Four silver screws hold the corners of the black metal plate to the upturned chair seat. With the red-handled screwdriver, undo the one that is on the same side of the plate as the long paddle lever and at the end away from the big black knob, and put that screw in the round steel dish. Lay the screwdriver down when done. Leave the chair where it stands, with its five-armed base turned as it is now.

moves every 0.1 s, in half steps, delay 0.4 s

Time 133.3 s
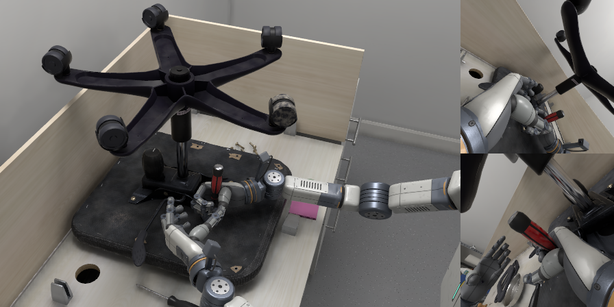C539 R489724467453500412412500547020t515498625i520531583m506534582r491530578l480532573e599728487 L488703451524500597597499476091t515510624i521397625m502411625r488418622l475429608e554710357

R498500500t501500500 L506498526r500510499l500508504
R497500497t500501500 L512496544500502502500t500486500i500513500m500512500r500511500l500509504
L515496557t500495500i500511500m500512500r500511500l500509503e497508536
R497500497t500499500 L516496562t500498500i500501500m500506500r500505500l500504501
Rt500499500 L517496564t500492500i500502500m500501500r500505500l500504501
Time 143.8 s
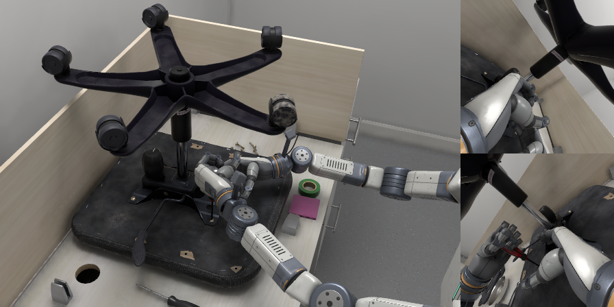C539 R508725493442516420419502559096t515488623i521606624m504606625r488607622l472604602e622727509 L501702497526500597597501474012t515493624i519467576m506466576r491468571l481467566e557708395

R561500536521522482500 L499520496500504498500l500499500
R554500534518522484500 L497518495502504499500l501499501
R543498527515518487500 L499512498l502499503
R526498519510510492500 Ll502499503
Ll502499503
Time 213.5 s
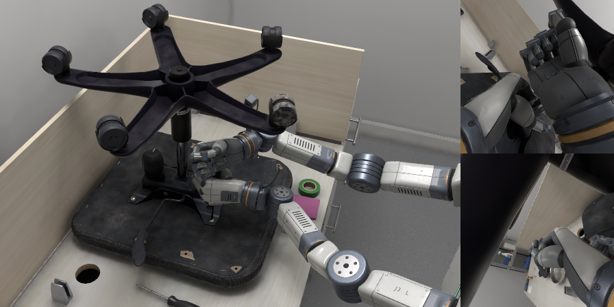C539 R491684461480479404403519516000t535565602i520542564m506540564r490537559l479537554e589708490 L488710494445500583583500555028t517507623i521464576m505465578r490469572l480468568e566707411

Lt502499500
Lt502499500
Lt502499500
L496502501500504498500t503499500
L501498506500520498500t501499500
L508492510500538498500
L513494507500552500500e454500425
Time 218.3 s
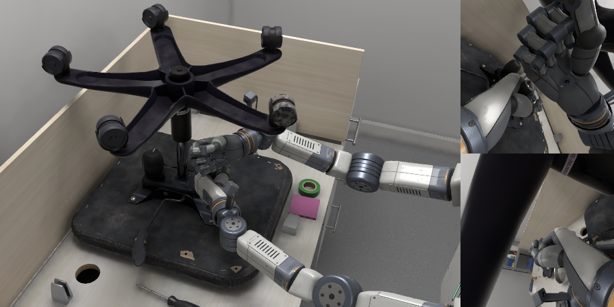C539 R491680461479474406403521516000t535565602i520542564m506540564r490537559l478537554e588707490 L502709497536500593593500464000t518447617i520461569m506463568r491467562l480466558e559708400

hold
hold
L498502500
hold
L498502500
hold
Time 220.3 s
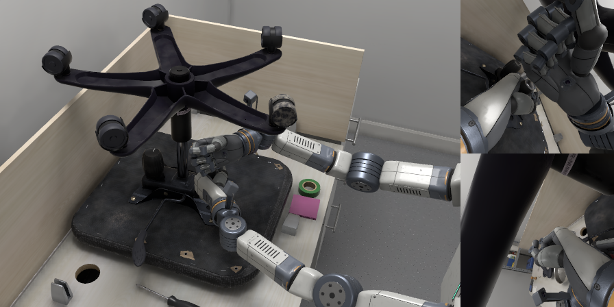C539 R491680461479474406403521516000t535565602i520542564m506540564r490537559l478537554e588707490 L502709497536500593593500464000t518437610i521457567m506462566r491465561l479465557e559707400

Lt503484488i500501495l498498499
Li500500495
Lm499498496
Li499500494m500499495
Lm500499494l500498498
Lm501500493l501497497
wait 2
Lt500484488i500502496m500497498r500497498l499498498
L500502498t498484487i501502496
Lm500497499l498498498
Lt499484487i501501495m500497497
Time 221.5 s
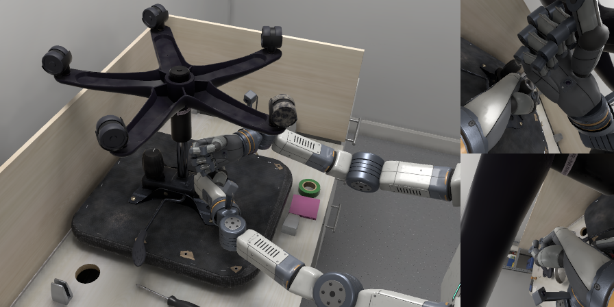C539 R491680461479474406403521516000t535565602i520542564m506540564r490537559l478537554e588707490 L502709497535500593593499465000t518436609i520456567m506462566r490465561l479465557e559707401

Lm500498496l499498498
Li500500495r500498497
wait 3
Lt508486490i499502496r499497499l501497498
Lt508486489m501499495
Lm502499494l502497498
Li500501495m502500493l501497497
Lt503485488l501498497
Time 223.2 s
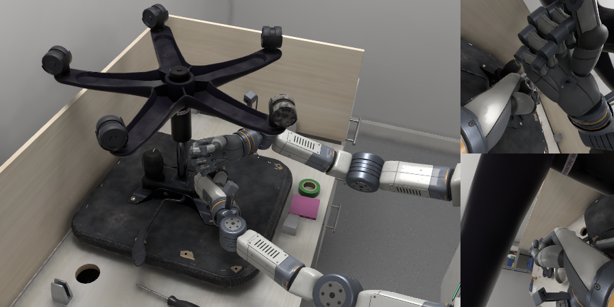C539 R491680461479474406403521516000t535565602i520542564m506540564r490537559l478537554e588707490 L502709497536500593593500464000t518436609i521456567m505463566r490465561l478465556e559707400

R501510504
R498512500
R500512500
R500514500
R498516500
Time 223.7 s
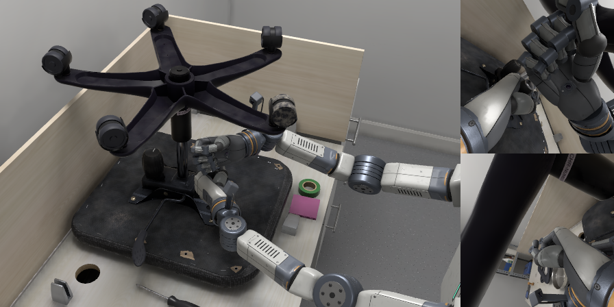C539 R491681463475477406404517522000t535565602i520542564m506540564r490537559l478537554e590710491 L502709497536500593593500464000t518436609i521456567m505463566r490465561l478465556e559707400

hold
R498516501
hold
hold
R497518503
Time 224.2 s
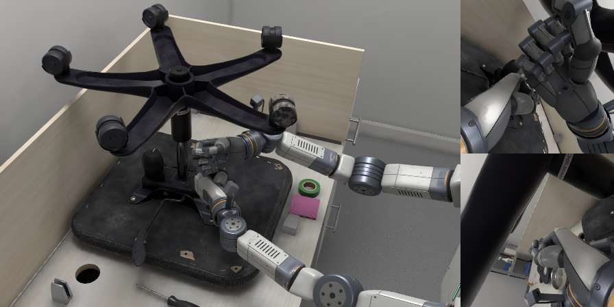C539 R491682462475477406404516522000t535565602i520542564m506540564r490537559l478537554e591711491 L502709497536500593593500464000t518436609i521456567m505463566r490465561l478465556e559708400

R497524503
R497530503
R495534503
R495536503
R495538505
R495538505493500496500
R494538507
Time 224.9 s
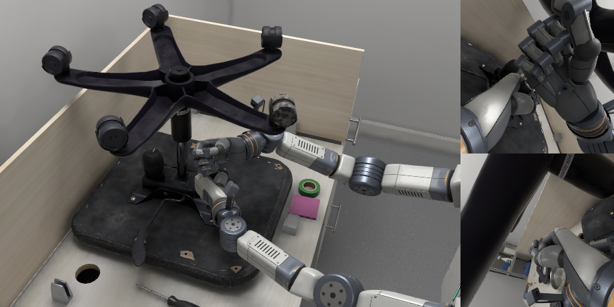C539 R492683462475478406404515522000t535565602i520542564m506540564r490537559l479537554e591712491 L503709496536500593593500464000t518436609i521456567m505463566r490465561l478465556e559707401

hold
hold
R496542507 L491506504492494498500e494496484
R496544507 L488510505488486499500e486500472
L481510503490472498500e484504457
R493544504 L475508502492458498500
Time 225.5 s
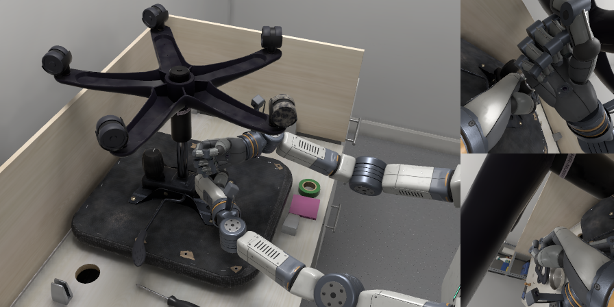C539 R492683462474480406404515523000t535565602i520542564m506540564r490537559l479537554e591712491 L503709496537499593593501463000t518436609i521456567m505463566r490465561l478465556e559707401

L473508500492450498500
L471510499492446498500t499485488i500503497m501496500r501497498l501497499
L469510499495446497500t498484488m501495501r501496499e487440511
L463508493497448495500i499504498m502495502r501495501e503488521
L473512491487456501500i499502497m501495501r501495503l501497498e515524522
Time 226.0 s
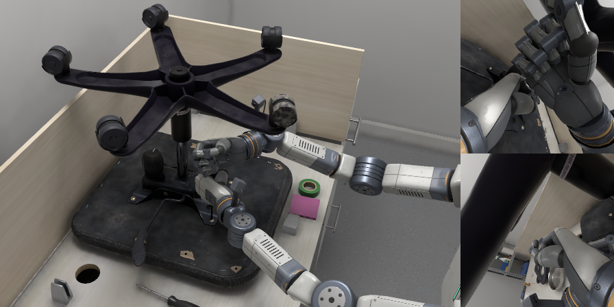C539 R492683462474481405404514523000t535565602i520542564m506540564r490537559l479537554e591712491 L500709498522503598598499478000t518436609i521455566m505463565r490465560l478465556e557709395

L474512489491458494500i499502496m501496499e517520525
L473512485494460492500i499501496m500497498e510500527
L473512485496460493500t503485488i500501495m499500496r498498498
L475512486495462495500t502484488i501500495m498500494r497499495
L475512486495464495500m498499494r497500493l501498496
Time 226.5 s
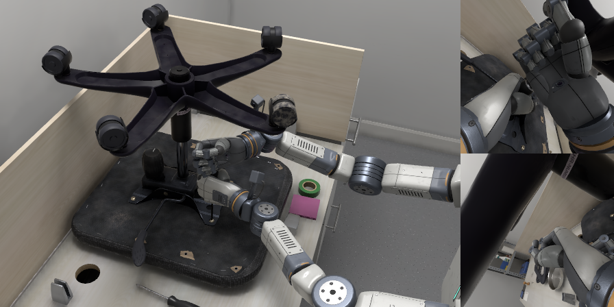C539 R492683462476481405403513522000t535565602i520542564m506540564r490537559l479537554e590711491 L495710498486503599599500514000t516436609i521457567m506460566r491468559l479466559e557708396

L475512486496464493500m499499494l501498497
L475512484496462491500m500499494r499499494
L476512482498462491500t501483487m501499494r500498495
L480512483498470493500
L483512486498480493500
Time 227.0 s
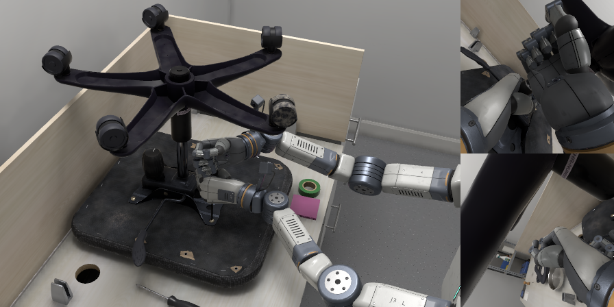C539 R492683462476481405403512522000t535565602i520542564m506540564r490537559l479537554e590711491 L490710497460504592592500540000t517437610i521458567m505461565r489465561l479464560e561708404

hold
hold
hold
L486512488499494494500t503482487i499499495m500496500r500496500
L488512491497506495500m501495501r501495502
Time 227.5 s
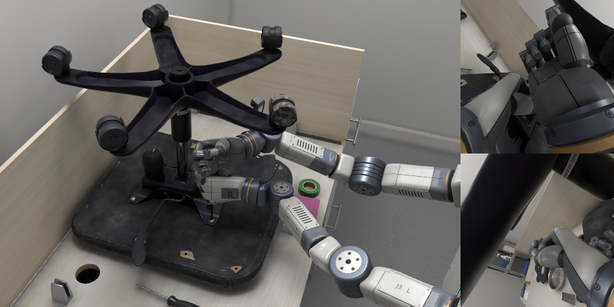C539 R492683462477481405403511521000t535565602i520542564m506540564r490537559l479537554e590711490 L487710495443505582582500557000t516438610i521459567m505463564r490466559l479464560e568705414

L490512491497518495500t502482487i498499494m501495502
L494510492501526496500t501482487m501495502r501495501
L497508495502532499500r500496499l501498497e467508442
L499508498504536501500t501482487i500500494m500496500r500498497e471500441
L500506498506538499500e475502449
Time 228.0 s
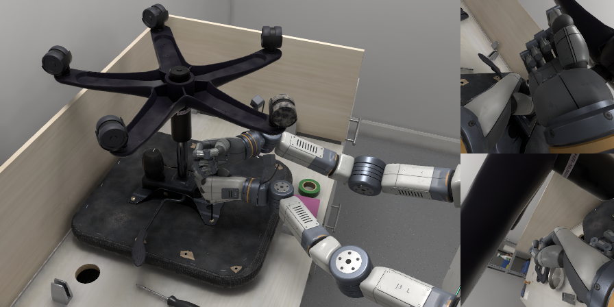C539 R492683462477481405403511521000t535565602i520542564m506540564r490537559l479537554e590711490 L488710495445505583583499556000t517438610i520459567m505462565r490465561l479464560e566706412

L501508496505540497500t503483488i501500495m499500496r498500494
L503508497503542497500t504484488i501500494m499500494r497500493l501498497
L503508495501544496500t504485489i502500494
L505508495500544498500t504485489m499500493r497500493
L504508493500544498500t504485490i501500494m500500493r499500493l502498497
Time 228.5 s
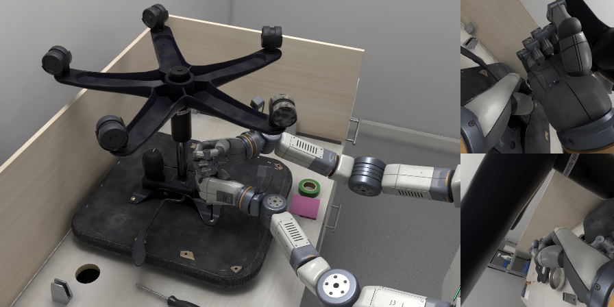C539 R492683461478480405403511520000t535565602i520542564m506540564r490537559l479537554e590711490 L492710497470502595595499530000t516437610i520458567m506459567r491463563l479463561e559708400

L504508491499544496500t503485490i499500494
L505508489499544496500
L505506487500544498500t501485490i498503497m501501499r501499495
L501506486500532498500t500484489i498504498m501501498r502499493
Lt499484489i498505498r503499493l502498497
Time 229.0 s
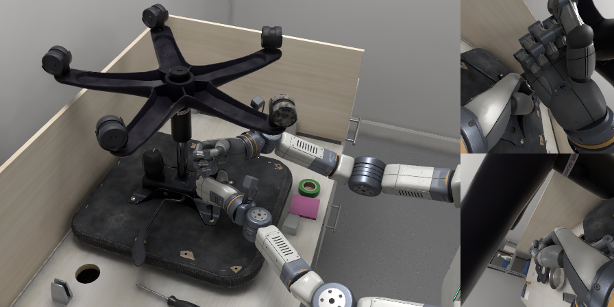C539 R492683461477480405403511521000t535565602i520542564m506540564r490537559l479537554e590711490 L497709498504500600600499496000t518437610i522456566m505460565r489464563l479463562e557710394

Lt499484488i499505498m501502496
Li500505498m500502495
Lt501489493i501504498r500500493l500501495
Lt504484487i502503496m500501494r498500493l500501494
Li502502496r497500493
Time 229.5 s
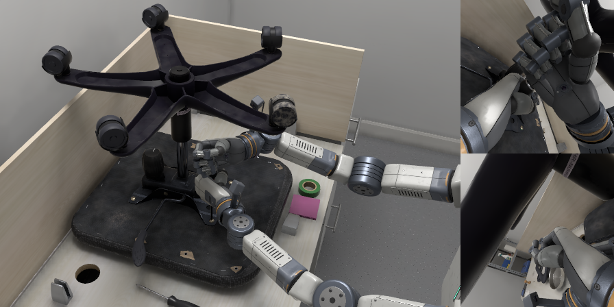C539 R492683462478480404403510520000t535565602i520542564m506540564r490537559l478537554e590711490 L501709497526500596596499474000t516437610i520456567m506459566r491462564l479461563e558709397

Lt502483487i502501495
L491508487499510496500i500500495r498500493
Li499500495m500500494
Li498500495m500500493r500500493
L491508487
hold
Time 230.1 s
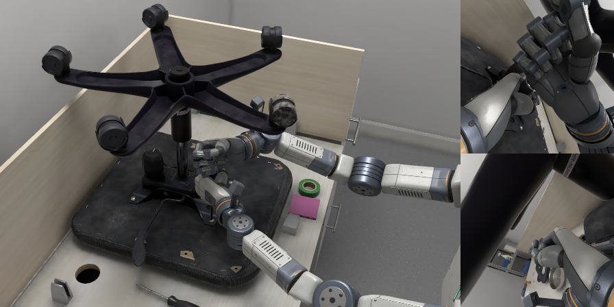C539 R492683462478480404403510520000t535565602i520542564m506540564r490537559l478537554e590711490 L501709497527500596596499473000t517436609i522457566m505459565r489463564l479462563e559709398

hold
L491510487496510491500
L491512487492510484500
L491512487490508481500
L489512487491508479500
L490512489492506482500i500503497m500502498r501497497
hold
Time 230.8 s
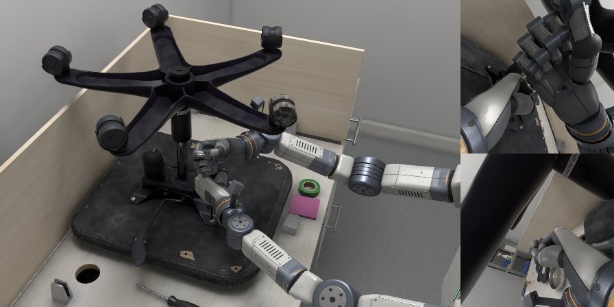C539 R492683462478480404403510520000t535565602i520542564m506540564r490537559l478537554e590711490 L501709497527500596596498473000t517436609i521456566m505459565r489463564l479462563e558709397

Li501504497m501503496r502497498
hold
Lt505490493i500503497l499500494
Lt505485489i499503497m500502495r500497498
Li498503496m500501494r499497498
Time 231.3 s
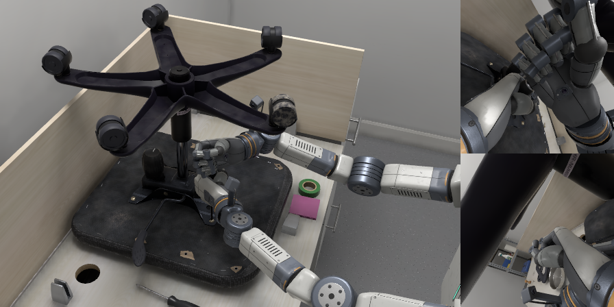C539 R492683461479480404402510520000t535565602i520542564m506540564r490537559l479537554e589710490 L501710497530503595595493470000t517436609i521456566m505459566r490464560l479462561e557707396

Lt502484488i497502496r498498498
Lt502484488m499500493r497498497l500500496
Li498501496
Li499501496m499500493
hold
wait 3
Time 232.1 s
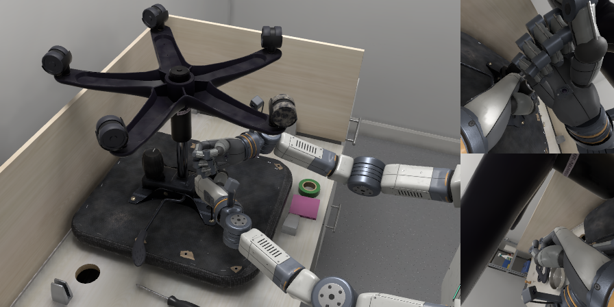C539 R492683461478480405403511520000t535565602i520542564m506540564r490537559l479537554e590711490 L502710497531502595595493469000t517437609i520456566m505459566r489465560l477463559e557707397

hold
Le498494500
hold
Le501498504
hold
L487512493e501498504
Le502498507
L485514492492498482500
R495546511 L481518493490490481500e497500495
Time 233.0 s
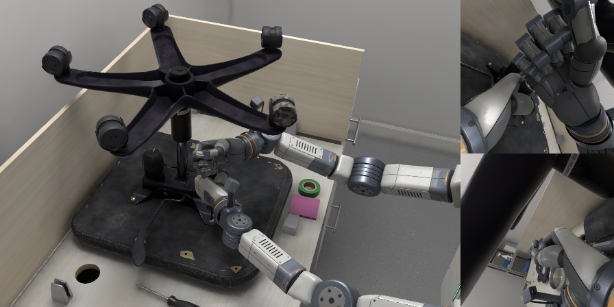C539 R492683461478480405403511520000t535565602i520542564m506540564r490537559l479537554e590711490 L502710497531502595595494469000t517437609i520456566m505459566r489465560l477463559e558709397

L479520493490484481500e496506485
R495548513 L477520492492480482500e491504479
L477522492490480483500e485492476
L480526497484482488500t503484488i502502495m501500497r502497499e483482477
R502500500500500500500 L501500502498500501500t502483488i502501495m502499496r502496499l501500496
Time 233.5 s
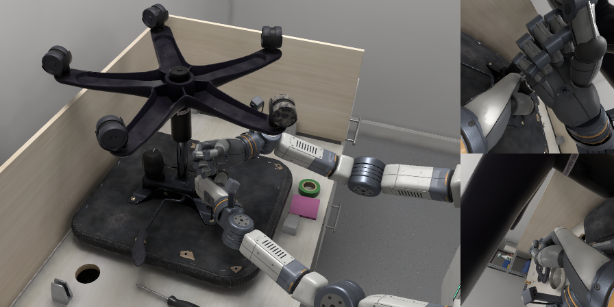C539 R492683461478480405403511520000t535565602i520542564m506540564r490537559l479537554e590711490 L501710497529502596596494471000t517437609i520456566m505459566r489465560l477463559e561713399

R507484489 L508504516487500509500i502500494m503499495r502496500
L495510521i502500494m502499494r502496500
Li501500495l500499498
Li500501495m500500493r501496500
hold
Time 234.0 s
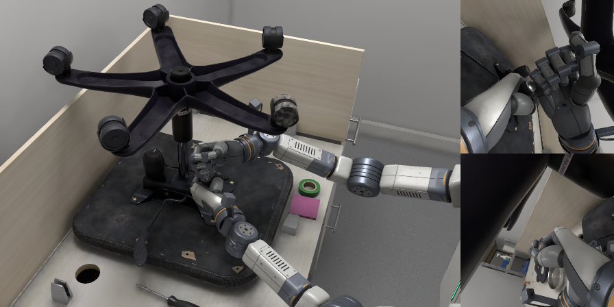C539 R492683460480482404402510518000t535565602i520542564m506540564r490537559l479537554e589710489 L500706492521481596596486476000t517436608i521456566m506459566r490465560l478464559e563720396

R500496500
R500488500
R500482500 L500498500
R500482500 L500496500
R502486509493504494500 L504496507495502503500e493488496
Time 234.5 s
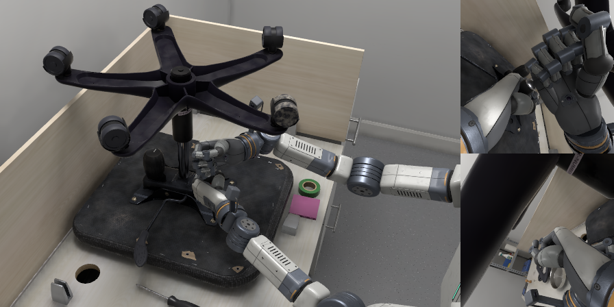C539 R492683460479480404402511519000t535565602i520542564m506540564r490537559l478537554e589711489 L498708494520491598597488480000t517436608i522456566m506459566r492464561l478464559e561717396

R506490516488508489500 L509500513490504508500e492484498
R505496514490506491500 L511502515489504510500e493484502
L511504513489504510500e496488501
L508502508e498494500
L503502503e498496500
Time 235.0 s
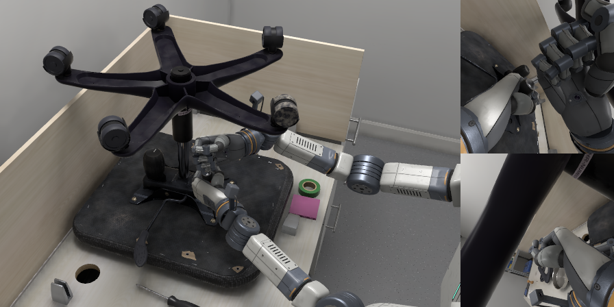C539 R492679461478478405403513520000t535565602i520542564m506540564r490537559l478537554e590710490 L499707495520493598597488479000t517436608i522456566m506459566r492464561l478464559e560716396

hold
hold
hold
hold
hold
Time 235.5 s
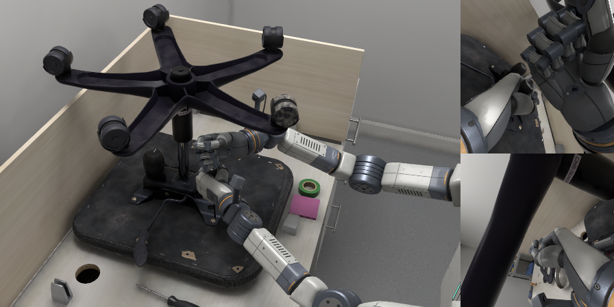C539 R492678462474474407404518522000t535565602i520542564m506540564r490537559l478537554e591711492 L501708498523500597597492477000t517436608i522456566m506459566r492464561l478464559e559713396

L502500500
hold
hold
L500500500
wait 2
Le495492495
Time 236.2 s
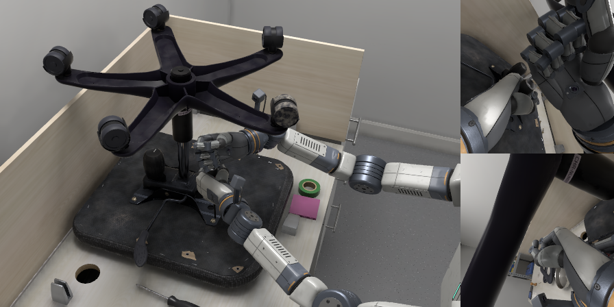C539 R492678462474474407404518522000t535565602i520542564m506540564r490537559l478537554e591711492 L501708498523500597597492477000t517436608i522456566m506459566r492464561l478464559e559713396

Le488484491
L500498500
Le491486494
Le491484494
Le493486494
Le495488497
hold
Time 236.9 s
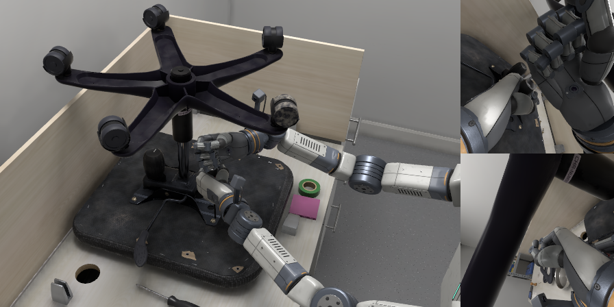C539 R492678462474474407404518522000t535565602i520542564m506540564r490537559l478537554e591711492 L501708498523501597597492477000t517436608i522456566m506459566r492464561l478464559e558711394

hold
hold
L502500499501500506500
L505498497501500513500
L500498498500494508500
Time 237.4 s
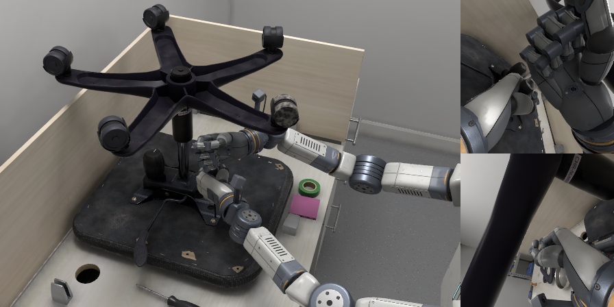C539 R492678462474474407404518522000t535565602i520542564m506540564r490537559l478537554e591711492 L501708498523500597597492477000t517436608i522456566m506459566r492464561l478464559e556708393

L494498501499488504500
L491498502500482502500
L491500502500480500500
L491500502502480499500
L490502500500480500500
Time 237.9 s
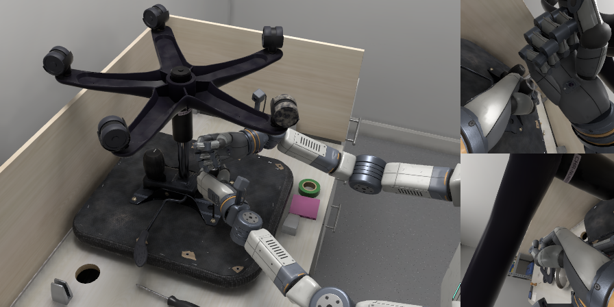C539 R492678462474474407404518522000t535565602i520542564m506540564r490537559l478537554e591711492 L501708497521501598598498479000t517436608i522456566m506459566r492464561l478464559e556709392

L494502501500484500500
L494502501500490500500
L498502501500496500500
L498500500498498500500
L500500500
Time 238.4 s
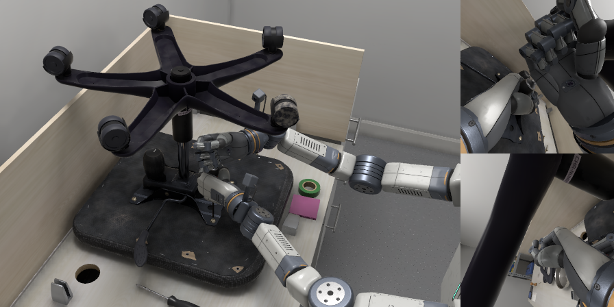C539 R492678462474474407404518522000t535565602i520542564m506540564r490537559l478537554e591711492 L498708498503501600600498497000t517436608i522456566m506459566r492464561l478464559e554702391

hold
hold
L502500499
L502502499
L500504498
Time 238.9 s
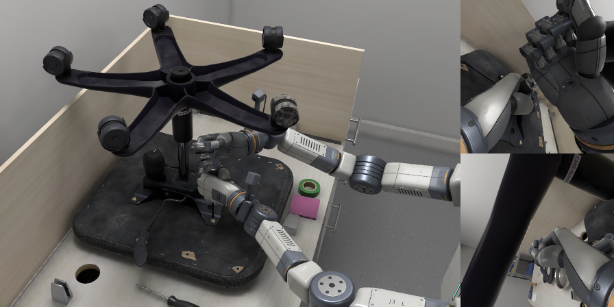C539 R492678462474474407404518522000t535565602i520542564m506540564r490537559l478537554e591711492 L497708498498501600600498502000t517436608i522456566m506459566r492464561l478464559e554700392

L500506500
L500506500
L500508500
L500508500
L500506500
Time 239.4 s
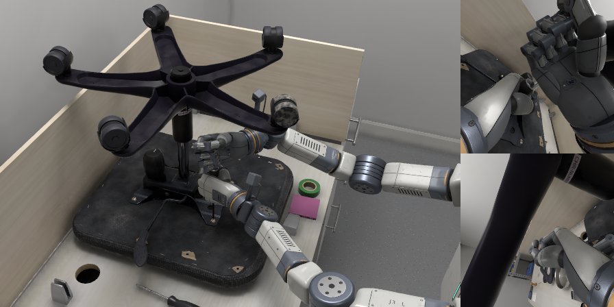C539 R492678462474474407404518522000t535565602i520542564m506540564r490537559l478537554e591711492 L498709497498501600600498502000t517436608i522456566m506459566r492464561l478464559e554700392

hold
L500504500
hold
L500500500
hold
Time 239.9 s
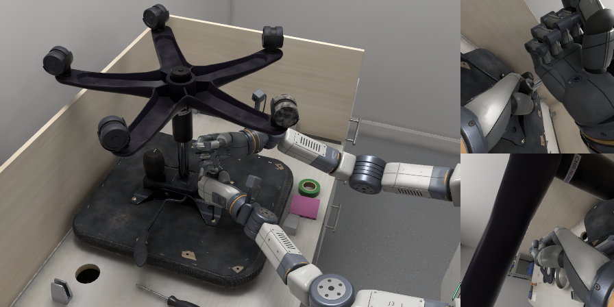C539 R492678462474474407404518522000t535565602i520542564m506540564r490537559l478537554e591711492 L498710497498501600600498502000t517436608i522456566m506459566r492464561l478464559e554702392

hold
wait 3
R500506502502500500500
R499514504504500501500
R500518502
R500516500
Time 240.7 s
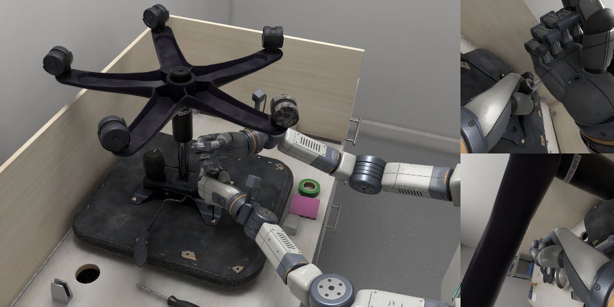C539 R492678462474474407404518522000t535565602i520542564m506540564r490537559l478537554e591711492 L498710497499502600600498502000t517436608i522456566m506459566r492464561l478464559e554702392

R500516500
R500516500
R500514500
R498516500
R498518500
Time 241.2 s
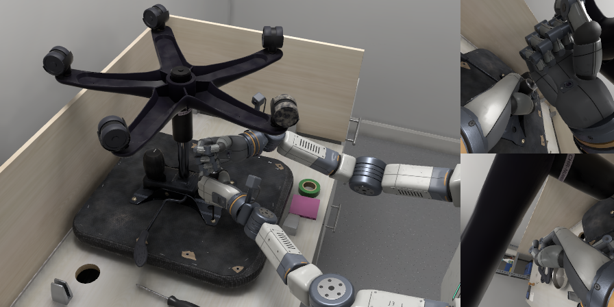C539 R492682463474476406404517522000t535565602i520542564m506540564r490537559l478537554e592712492 L498710497499502600600498502000t517436608i522456566m506459566r492464561l478464559e554702392

hold
hold
R497516503
hold
hold
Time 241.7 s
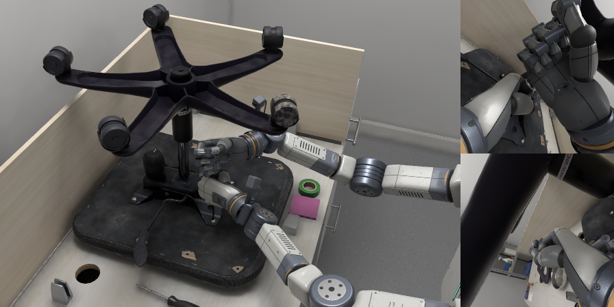C539 R493682462474477406404516522000t535565602i520542564m506540564r490537559l478537554e592713491 L498710497499501600600498501000t517436608i522456566m506459566r492464561l478464559e554702392

R498522501
R498526501
R498532501
R497534503
R497536503
R495538505
R495538505
hold
